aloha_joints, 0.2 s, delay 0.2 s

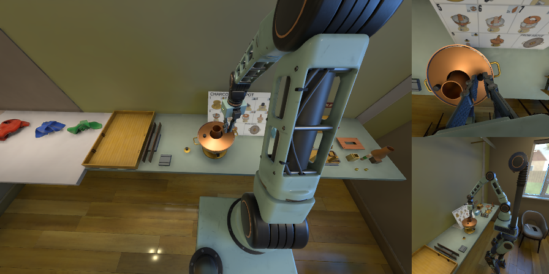R joints -3 25 3 116 0 39 -13, 462 43 921, 0 2 -100, 31 -95 -2, 16. Torso joints 367. Base. Camera -7 139 1493, 58 3 -81, 5 -100 0
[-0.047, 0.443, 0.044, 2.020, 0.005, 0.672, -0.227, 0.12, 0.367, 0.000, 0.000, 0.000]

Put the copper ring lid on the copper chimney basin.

[-0.042, 0.458, 0.047, 2.012, 0.011, 0.673, -0.235, 0.23, 0.367, 0.000, 0.000, 0.000]
